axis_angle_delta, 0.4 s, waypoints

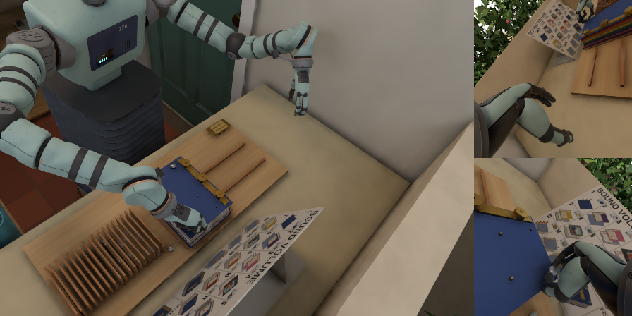R 667 -271 84, 6 2 -100, 93 37 6, 4, tips 15 27 90, 15 50 91, 6 37 53. L 667 228 168, 0 0 -100, -73 68 0, 60, tips 13 -3 104, 18 -76 105, 4 -76 105. Base. Camera 913 -549 858, -30 55 -78, 81 58 10

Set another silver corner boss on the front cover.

right position: -0.1 0.0 -0.5; gripper: 0.0; thumb: 0.0 0.4 -0.1; index: 0.0 -0.4 -0.2; middle: 0.0 0.0 0.1
left position: 0.0 0.0 0.0; gripper: 6.0; thumb: 0.0 -0.1 0.0; index: 0.0 0.0 0.0; middle: 0.0 0.0 0.0
base: 0.0 0.0 0.0
